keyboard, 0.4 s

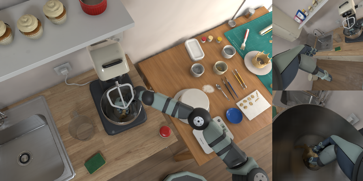R -39 1088 302, 4 95 -31, -95 14 29, 17, tips 13 10 104, 18 38 104, 3 41 107, -11 39 103. L 158 533 -125, 0 100 0, 96 0 -29, 81, tips 13 10 103, 18 -89 104, 3 -89 105, -11 -90 102. Camera 2094, 3 93 36, 100 -4 0

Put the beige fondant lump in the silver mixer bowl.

R> a2 f8 s2 l1 z32 thumb -1 -17 1 index 2 37 4 middle -1 35 3 ring 0 33 2
